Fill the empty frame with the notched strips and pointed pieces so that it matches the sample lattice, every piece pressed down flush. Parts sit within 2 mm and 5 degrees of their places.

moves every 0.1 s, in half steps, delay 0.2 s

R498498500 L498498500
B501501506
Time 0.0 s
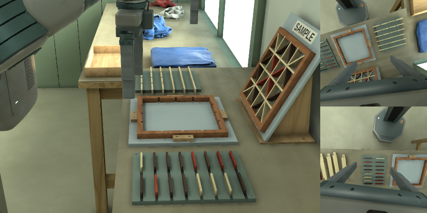C526 R487588460500600500509500600128e445536388 L530579583500600500509500600128e464527635

B505504521
B509508537
B510510543
B508508536
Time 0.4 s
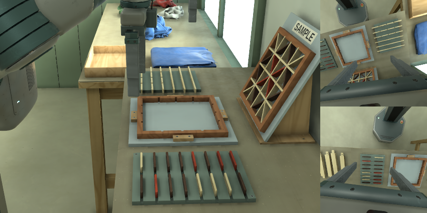C526 R492588467500600501503499600128e454536394 L528578592500600501503499600128e460527641

B504504520
hold
hold
hold
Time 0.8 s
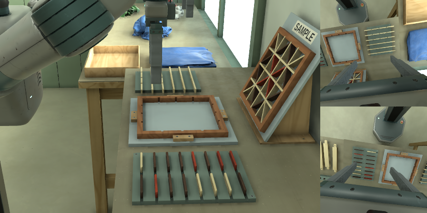C526 R498588480500600500496500600128e465536402 L526579607500600499496501600128e453527650

hold
hold
hold
hold
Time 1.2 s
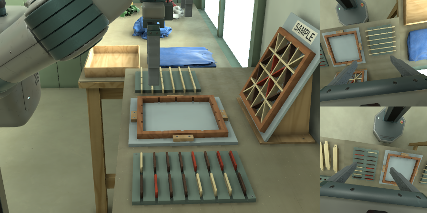C526 R498588478500600500496500600128e465536402 L526579606500600500496500600128e453527649

hold
hold
hold
hold
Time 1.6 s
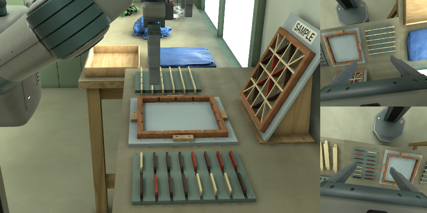C526 R498588479500600500496500600128e465536402 L526579606500600500496500600128e453527649

R498502498500500500460 L493506503500494500460
R501506494500500500460 L487514503500488500460
R502510490500500500460 L478526507500480500460
R505514487500500500460 L471536510500472500460
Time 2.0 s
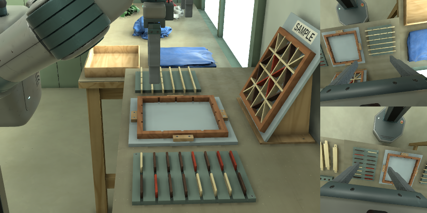C526 R498588479500600500496500600095e465536402 L525579606500600500494500600107e453527649

R508518483500500500460 L464546514500464500460
R510522482500500500470 L460552516500458500460
R511524480 L457556517500456500500e472514535
R511526478 L456556515500456500500e472512533
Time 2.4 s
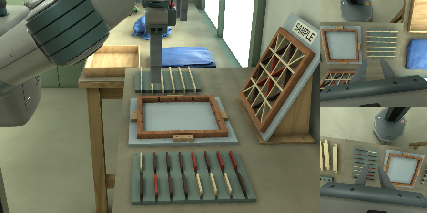C526 R499591476499600500496500600022e465538400 L521586608500600500477500597034e450529653

R511524478 L456556515500456500500e473514531
R511524478 L456558515500456500500e480530536
R511524480 L457558517500454500500e483542541
R511526480 L457558517498454500500
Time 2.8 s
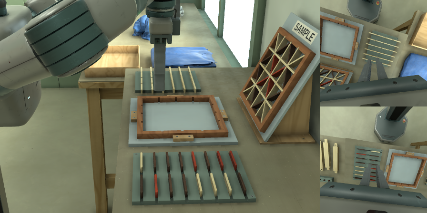C526 R502596473499600500496500600018e465542398 L513597611500600500452500588018e445531660

R511526480 L457558517498454500500
R511524478 L455558517500456500500e480538534
R511524478 L456556515500456500500e484546535
R511524478 L457556517500456502500
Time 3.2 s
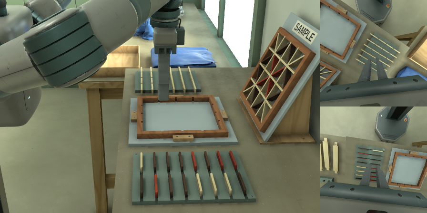C526 R504601469499600500496500600018e465546395 L505608614500600500427500569018e439539669

R513524480 L457558517500456502500
R511524480 L457558517500454500500e481542529
R511524478 L458558515500454500500e481550531
R511524478 L456558515500454500500
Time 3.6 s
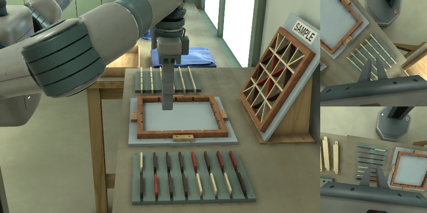C526 R506605466499600500496500600018e464549393 L499617617500600500413500550018e437545673

R511524480 L458558515500456500500
R511524480 L458556515500456500500e478544526
R511524480 L460558516500458500500e480554526
R508522481 L462560514500462500500
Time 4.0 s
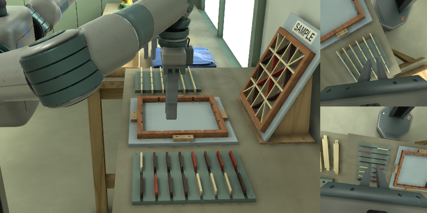C526 R509609462499600500496500600018e464552391 L492628620500600500403500525018e432553679

R507518485 L469558511500468500500
R505512487e498502498 L475554509500476500500
R504508491 L483544504500484500500
R501504494 L487534503500490500500
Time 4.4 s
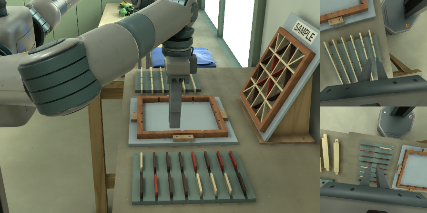C526 R511613459499600500496500600018e463555389 L486639622500600500400500501018e428563684

L493522503500494500500
hold
L498504500
hold
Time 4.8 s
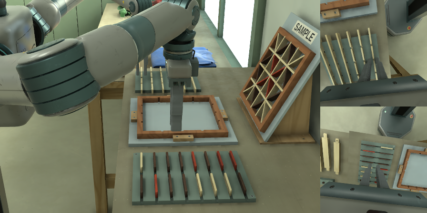C526 R511614458499600500496500600018e463555389 L485644623500600500400500496018e427565684

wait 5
R496498499 L496496499
hold
R496496499
hold
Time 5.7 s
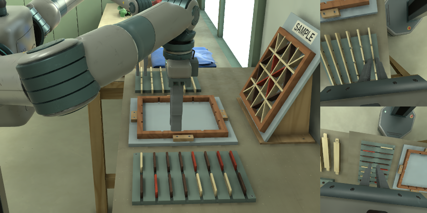C526 R511614458499600500496500600018e463555389 L484645623500600500400500496018e427565684

hold
hold
L498510498
L498520498
L498526498e510520500
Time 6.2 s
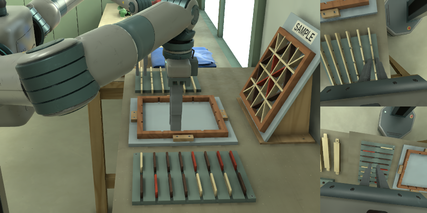C526 R511614458500600500496500600018e463555389 L484644623500600500400500496018e427565684

L498522500e508524502
L498514500
L498506500
hold
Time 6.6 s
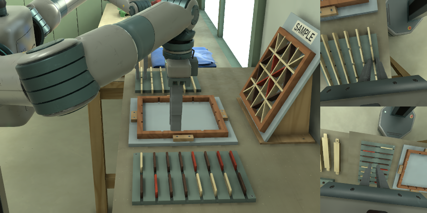C526 R511614458499600500496500600018e463555389 L484648622500600500400500496018e428568685

L498498500500500500482
L498498500
hold
hold
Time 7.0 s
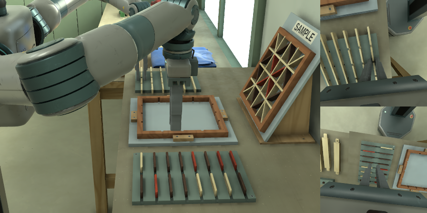C526 R511614458500600500496500600018e463554389 L484649622500600500400500496005e428569685

L498496500
L498478500
L499458496
L502450484
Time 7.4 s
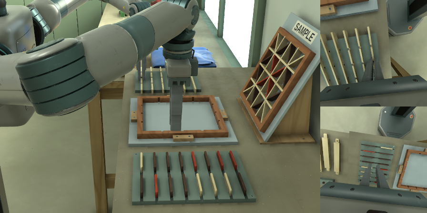C526 R511614458499600500496500600018e463554389 L484649622500600500400500496005e428568685

L506452466
L511464441
L516472420e571454457
L521482398e591450441
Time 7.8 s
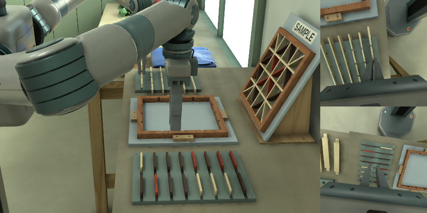C526 R511614458500600500496500600018e463554389 L485641619500600500400500496005e429566684

L524488384e600450428
L524494374e607456417
L525496372e606466411
L524498374e602468404
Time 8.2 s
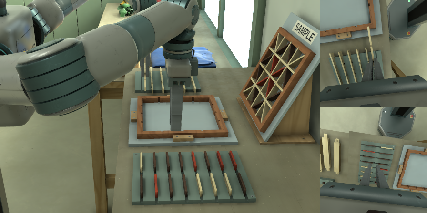C526 R511614458499600500496500600018e463555389 L490639599500600501400500496005e448555671

L526498375e597474399
L526498375e589476395
L524498374e584482392
L524498374e578486388
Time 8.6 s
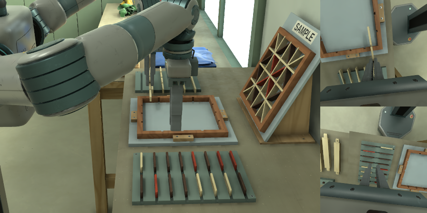C526 R511614458500600500496500600018e463554389 L494639580499600501400499496005e462551658

L524500376e571488387
L524502382
L522506394
L518510412
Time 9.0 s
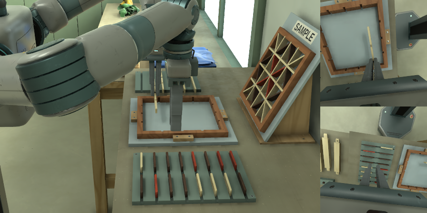C526 R511614458500600500496500600018e463554389 L499639556499600501400499496005e478547634

L511512431
L508512455
L504512472
L501508488
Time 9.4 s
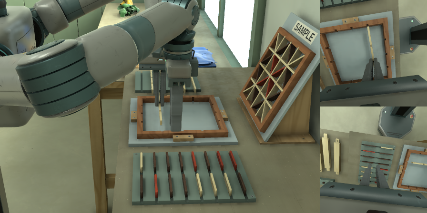C526 R511614458499600500496500600018e463554389 L502641542500600501400500496005e485548621

L499504496
hold
hold
hold
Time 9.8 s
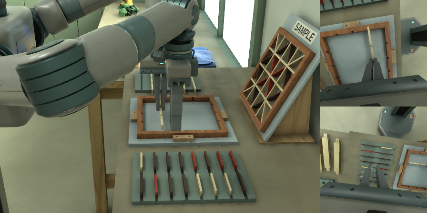C526 R511614458500600500496500600018e463554389 L503642540500600500400500496005e486549619

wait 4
L499500504
L499500506
hold
L497498503
hold
hold
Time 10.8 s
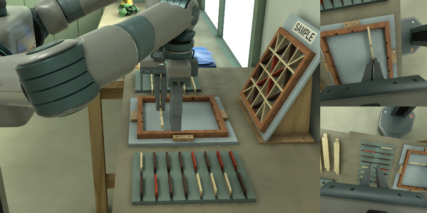C526 R511614458499600500496500600018e463555389 L503642541500600500400500496005e485549620

L497500503
L497502505502500498500
L497508505
L497510503
L498508502
L498504502
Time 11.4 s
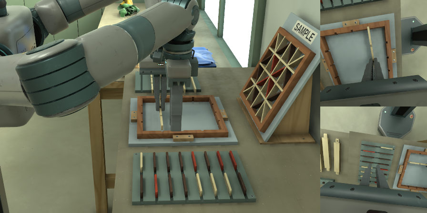C526 R511614458499600500496500600018e463555389 L503643541500600501400500496005e486549620

hold
hold
L498504491
L500504484
L500502484498500502500
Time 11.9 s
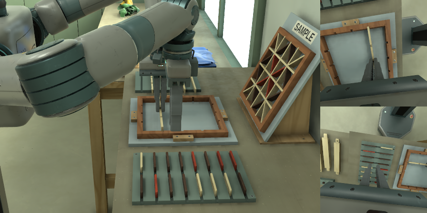C526 R511614458500600500496500600018e463555389 L503644541500600502400500496005e486550619

L498500489
L499502496496500499500
L498504502
L497512503
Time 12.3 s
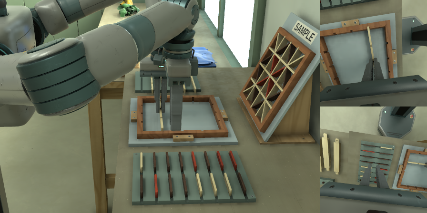C526 R511614459499600500496500600018e463555389 L503644540500600502400500496005e486550618

L497518503e503512507
L497524503e506516499
L498526502e508514494
L498526502e508514494
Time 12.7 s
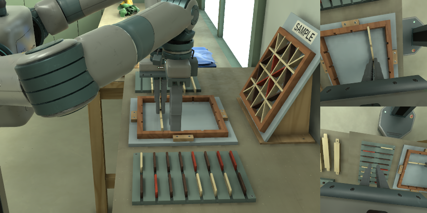C526 R511614458500600500496500600018e462555389 L503645540501600500400501496005e486551620

L498524502
L498520502
L498520502
R500500502
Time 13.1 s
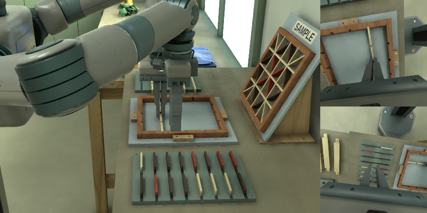C526 R511614458500600500496500600018e463554389 L503648540501600500400501496005e487552619

hold
hold
hold
L497510503
L497502503500500502513
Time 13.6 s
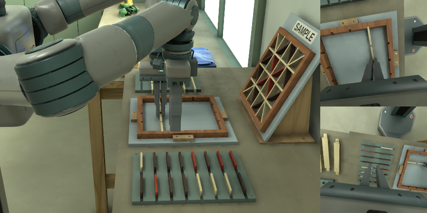C526 R511614458500600500496500600018e463555389 L503648540501600500400501496005e487552619

L497500503
L498496502
hold
L496492501
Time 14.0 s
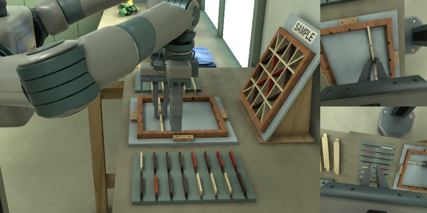C526 R511614458499600500496500600018e463555389 L503649541499600500400499496018e487553619

L498478502
L499462504
L498456518
L494460534
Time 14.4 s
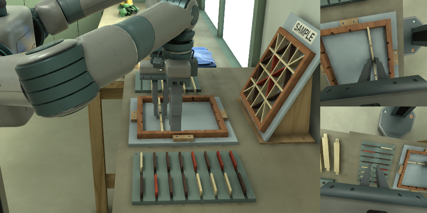C526 R511614458500600500496500600018e462554389 L503646541500600500400500496018e487552619

L493470560
L490478582e463490574
L487486604
L486490618
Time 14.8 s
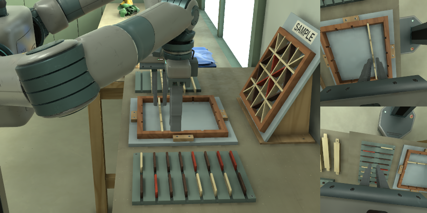C526 R511614458499600500496500600018e463555389 L502639549500600500400500496018e481548628

L486494624
L486498628e433518608
L486500628e428518603
L486498626e422522599
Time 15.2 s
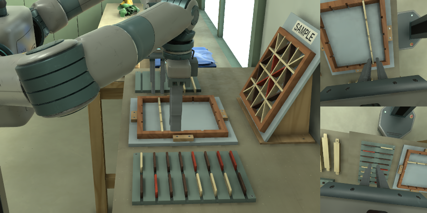C526 R511614458499600500496500600018e462555389 L500638570500600500400500496018e471550647

L484498626e419526595
L484498626e417530588
L486500626e414530583
L486500626e413534575
